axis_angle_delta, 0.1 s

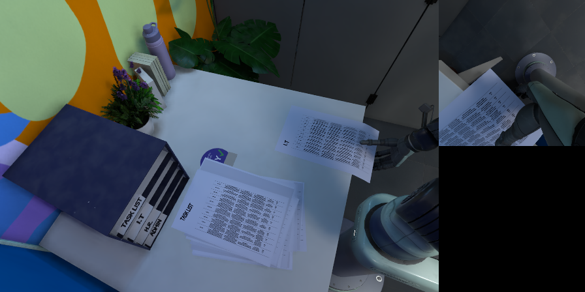R 118 -264 737, 89 15 -44, -43 -7 -90, 96, tips 15 -12 123, 21 106 124, 4 106 125, -13 107 122, -28 104 102. Camera 326 274 1569, 30 -40 -86, -91 -39 -13

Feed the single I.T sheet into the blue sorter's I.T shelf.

position: 0.4 0.0 0.5; rotation: 0.13 -0.99 -0.08 12.6; thumb: 0.0 0.0 0.0
